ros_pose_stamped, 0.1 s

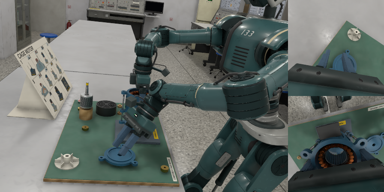R 443 -25 142, -1 0 -100, 0 100 0, 104. L 519 224 95, 54 22 -81, 38 -93 0, 39. Base. Camera 571 962 540, -13 -93 -35, -99 10 11
right_pose: {position: {x: 0.4429, y: -0.0248, z: 0.1417}, orientation: {x: 0.001, y: -1.000, z: 0.000, w: 0.007}}
right_gripper: {position: 0.1039}
left_pose: {position: {x: 0.5187, y: 0.2245, z: 0.0945}, orientation: {x: -0.935, y: -0.182, z: -0.299, w: 0.060}}
left_gripper: {position: 0.0386}
base: {forward: 0.0000, left: 0.0000, turn_left: 0.000}

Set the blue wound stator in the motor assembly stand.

right_pose: {position: {x: 0.4420, y: -0.0247, z: 0.1267}, orientation: {x: 0.002, y: -1.000, z: 0.000, w: 0.008}}
right_gripper: {position: 0.0900}
left_pose: {position: {x: 0.5178, y: 0.2245, z: 0.0953}, orientation: {x: -0.935, y: -0.182, z: -0.300, w: 0.060}}
base: {forward: 0.0000, left: 0.0001, turn_left: 0.000}
